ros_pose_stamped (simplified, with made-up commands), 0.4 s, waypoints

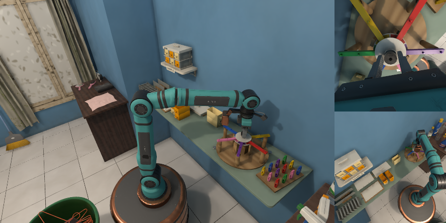R 654 89 986, 0 0 -100, -11 -99 0, 38. Base. Camera 455 -783 1718, -22 81 -55, 98 19 -11
pose: {position: {x: 0.6544, y: 0.0895, z: 0.9860}, orientation: {x: -0.999, y: 0.054, z: 0.000, w: 0.001}}
gripper: {position: 0.0378}
base: {forward: 0.0000, left: 0.0000, turn_left: 0.000}

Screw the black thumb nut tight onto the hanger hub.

pose: {position: {x: 0.6544, y: 0.0895, z: 0.9860}, orientation: {x: -0.998, y: 0.067, z: 0.001, w: 0.000}}
gripper: {position: 0.0000}
base: {forward: 0.0001, left: -0.0001, turn_left: 0.000}
